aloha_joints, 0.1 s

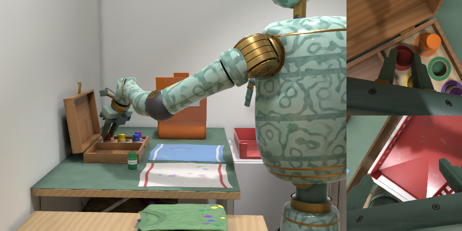R joints 60 63 -49 134 113 -123 105, 402 -274 155, 25 0 -97, -1 -100 0, 110. L joints 62 27 -46 67 60 -83 50, 692 267 61, 53 2 -85, 1 -100 -2, 25. Torso joints 340. Base. Camera -690 1351 399, 69 -71 -15, -72 -69 0
[1.083, 0.466, -0.810, 1.167, 1.046, -1.450, 0.880, 0.22, 1.044, 1.107, -0.847, 2.342, 1.977, -2.154, 1.827, 1.00, 0.340, 0.000, 0.000, 0.000]

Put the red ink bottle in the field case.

[1.086, 0.465, -0.809, 1.163, 1.049, -1.451, 0.877, 0.33, 1.044, 1.107, -0.848, 2.341, 1.977, -2.155, 1.828, 1.00, 0.340, 0.000, 0.000, 0.000]
